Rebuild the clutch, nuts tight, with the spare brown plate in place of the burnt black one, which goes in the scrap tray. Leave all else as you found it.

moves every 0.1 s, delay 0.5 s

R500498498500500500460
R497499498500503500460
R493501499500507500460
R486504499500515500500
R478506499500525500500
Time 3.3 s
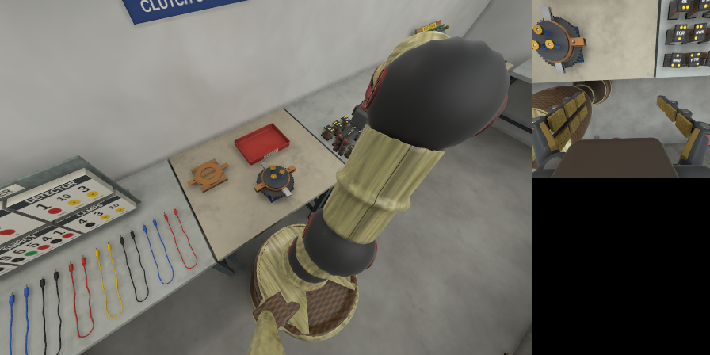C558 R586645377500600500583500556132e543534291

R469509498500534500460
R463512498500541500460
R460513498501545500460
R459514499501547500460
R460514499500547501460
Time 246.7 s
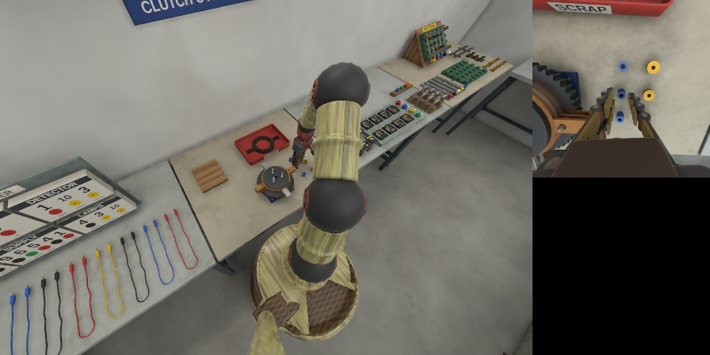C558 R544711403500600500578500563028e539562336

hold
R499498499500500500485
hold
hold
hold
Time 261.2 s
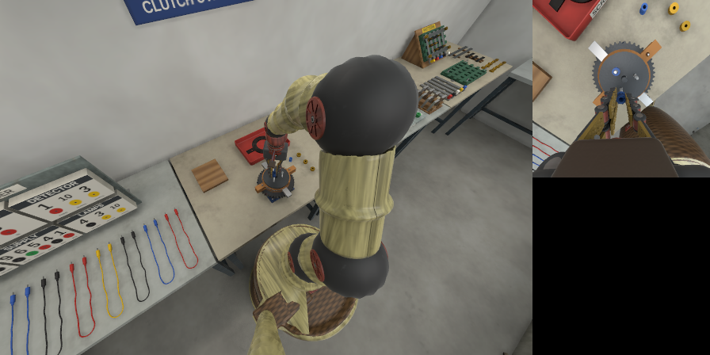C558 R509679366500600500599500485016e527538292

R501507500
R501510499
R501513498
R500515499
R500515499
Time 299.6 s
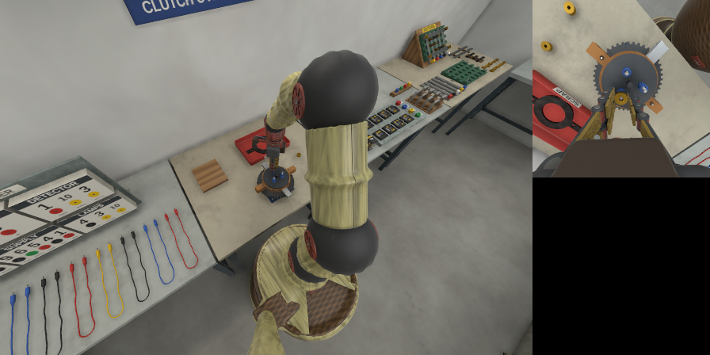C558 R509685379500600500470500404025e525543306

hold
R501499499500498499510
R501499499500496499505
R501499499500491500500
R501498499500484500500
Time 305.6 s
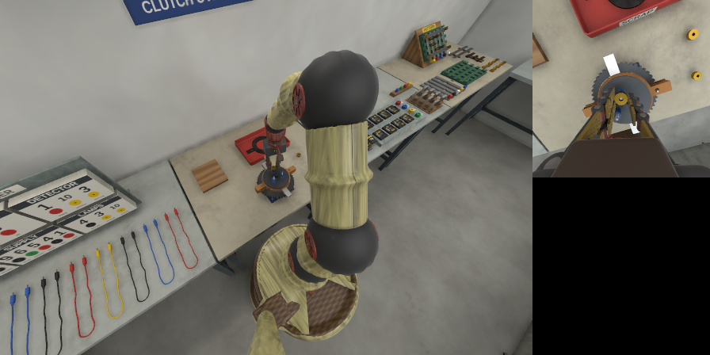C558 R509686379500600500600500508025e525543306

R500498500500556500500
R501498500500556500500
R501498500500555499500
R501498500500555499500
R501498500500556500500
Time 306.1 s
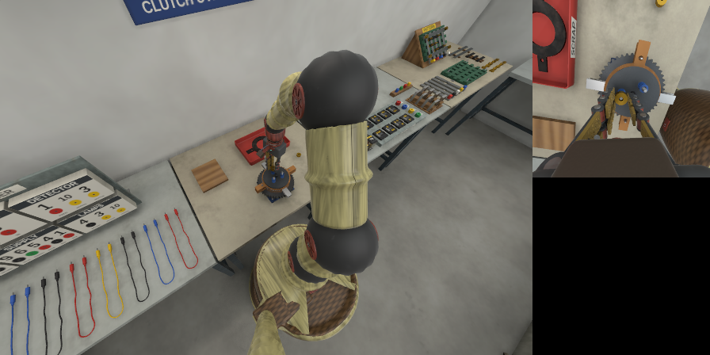C558 R509686379500600500558500419025e525543306

R501498500500556500500
R501498499500552500500
R501498499500533500500
hold
hold
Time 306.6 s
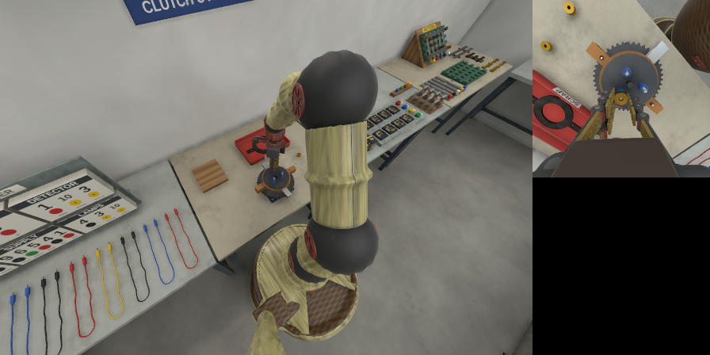C558 R509686379500600500471500404025e525543306

hold
R501498499500498499510
R501498499500496499505
R501498499500491500500
R501498499500484500500
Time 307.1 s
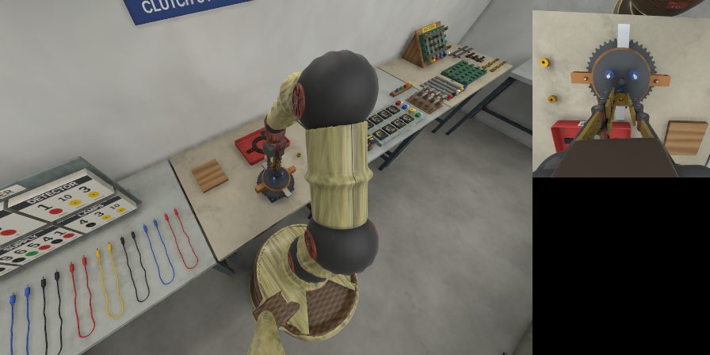C558 R509686379500600500422500438025e525543306

R501499499500468500500
R500499499500453500500
R500499499500446500500
R500498499500445501500
R500498499500445501500
R501499499500444500500
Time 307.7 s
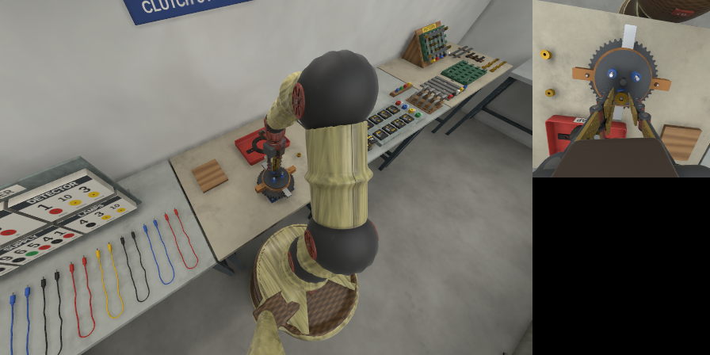C558 R509686379500600500435500424032e525543306

R501499499500444500500
R500499499500445500500
R500498499500445501500
R500498499500444501500
R501498499500444500500
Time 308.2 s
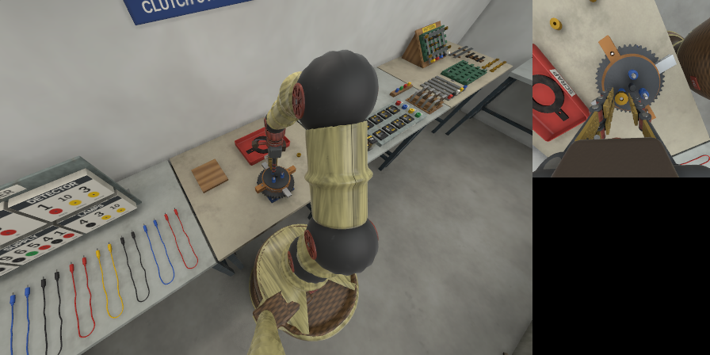C558 R509686379500600500528500404030e525543306

R501499499500445500500
R500499499500445500500
R500499499500444500500
R500498499500444500500
R501498499500445501500
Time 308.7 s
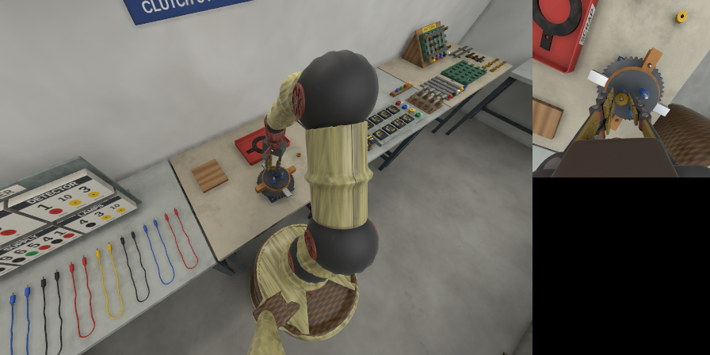C558 R509686379500600500597500475030e525543306

R501498499500445501500
R501499499500445500500
R500499499500444500500
R500499499500444500500
R500498499500445500500
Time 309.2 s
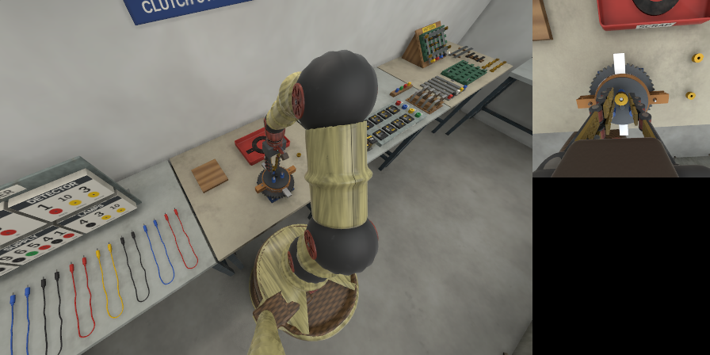C558 R509686379500600500572500570030e525543306

R500498499500445501500
R500498499500444501500
R501499499501444500500
R501499499501445500500
R500499499500449500500
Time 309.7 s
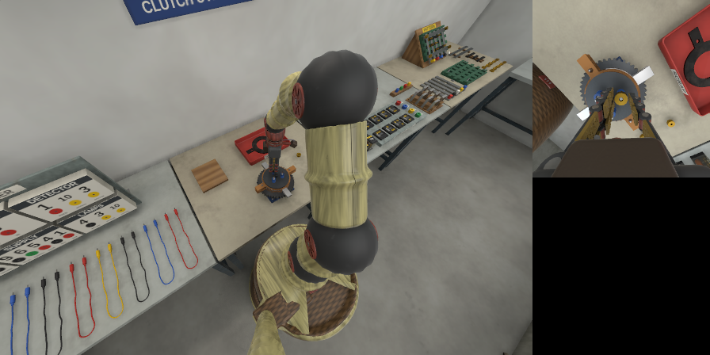C558 R509686379500600499488501599030e525543306

R500498499500467500500
hold
hold
hold
R501499499500501500485
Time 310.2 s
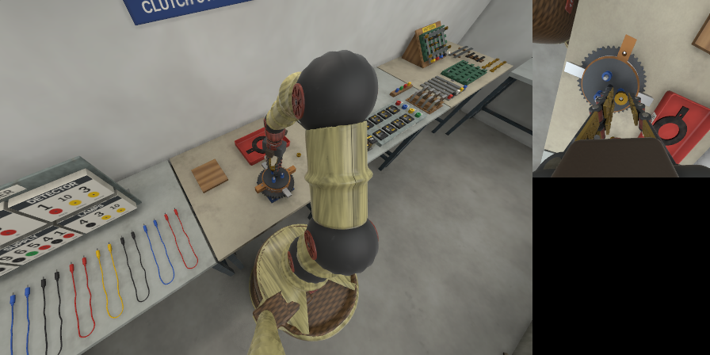C558 R509686379500600500409500541030e525543306

R501499499500504500500
R500499499500509500500
R500498499500516500500
R500498499500532500500
R501498499500547500500
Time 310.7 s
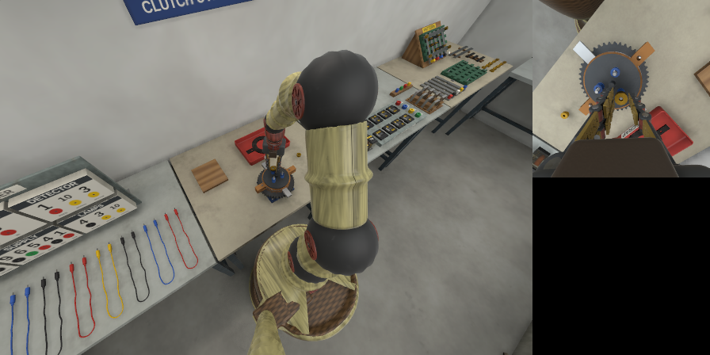C558 R509686379500600500401500514030e525543306

R501498499500554500500
R501498499500555500500
R500498499500556500500
R500498499500556500500
R500498499500555500500
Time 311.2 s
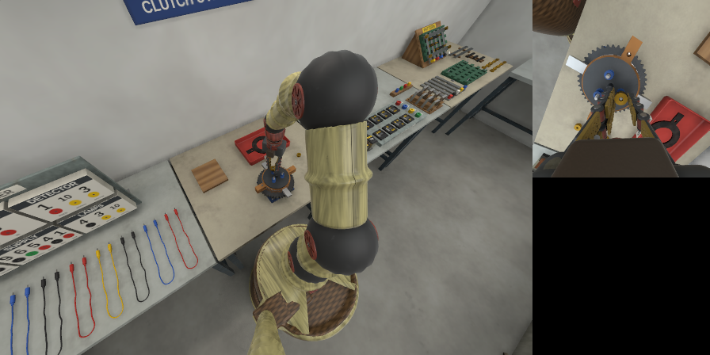C558 R509686379500600500418500557025e525543306

R500498499500555500500
R500498499500556499500
R500498499500556499500
R500498499500555500500
R500498499501555500500
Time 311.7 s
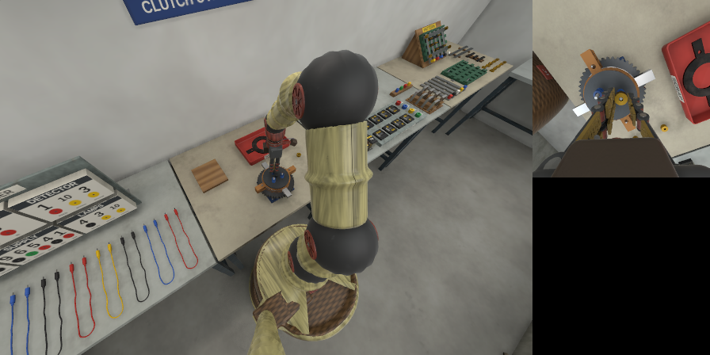C558 R509686379500600500506500600025e525543306

R500498499501556500500
R500498499500556500500
R500498499500556499500
R500498500500556499500
R500498500500555499500
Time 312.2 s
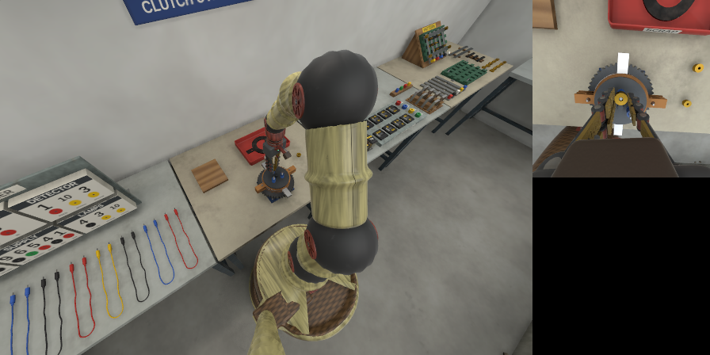C558 R509686379500600500588500547025e525543306

R500498500500555499500
R500498500500556499500
R500498500500556499500
R500498500501556499500
R500498500501556500500
